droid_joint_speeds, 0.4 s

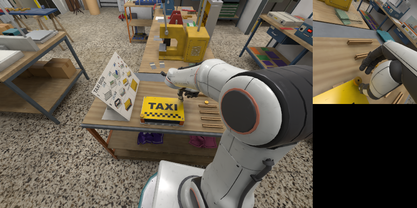R joints -23 10 119 -69 53 91, 598 94 104, 7 -2 -100, 73 -68 6, 35, tips 12 38 176, 34 94 178, 9 95 178, -14 57 94, -30 55 85. Torso joints 507. Base. Head 11 51. Camera 15 171 708, 62 13 -78, 20 -98 0

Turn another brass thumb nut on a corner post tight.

[0.02, 0.12, -0.16, 0.02, 0.01, -0.06, 0.80, 0.012, 0.002, 0.000, 0.000, 0.000, 0.000, 0.000, 0.000, 0.000, 0.000, 0.000, 0.000, 0.000, 0.000, 0.000, 0.000, -0.001, 0.000, 0.001, 0.00, 0.00]
